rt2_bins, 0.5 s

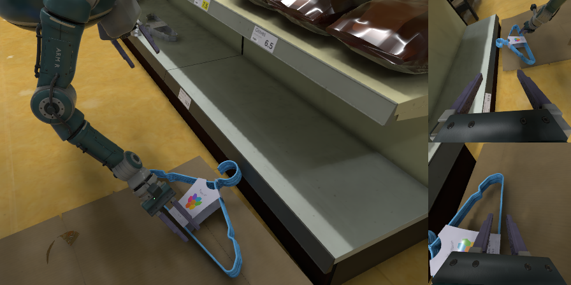R 142 -386 60, 44 -56 -70, -89 -19 -41, 30. L 208 90 332, 28 -75 -61, -95 -11 -29, 80. Camera -65 -935 785, 36 71 -60, 89 -45 0

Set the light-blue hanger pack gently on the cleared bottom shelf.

0 136 122 115 128 128 128 160 128 128 128 128 128 128 0
